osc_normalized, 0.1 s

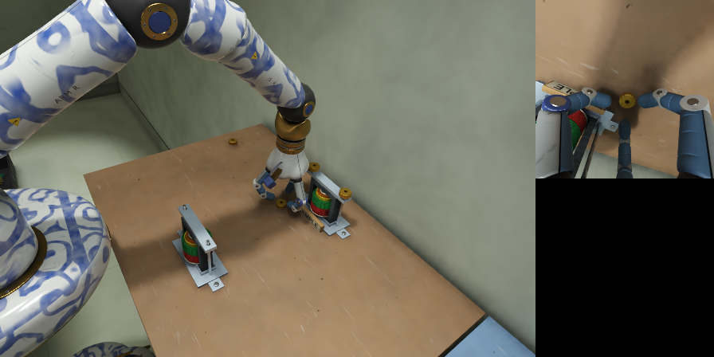R 601 -23 875, -1 0 -100, 1 100 0, 41, tips 0 -29 133, 24 14 133, -25 14 132. Base. Camera 216 -487 1430, 45 63 -64, 84 -54 6

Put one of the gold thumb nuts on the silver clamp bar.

[-0.002, 0.002, -0.005, 0.000, 0.000, 0.000, 0.44, 0.000, 0.014, 0.000, 0.000, 0.000, 0.000, 0.000, 0.000, 0.000, 0.000, 0.000, 0.000]
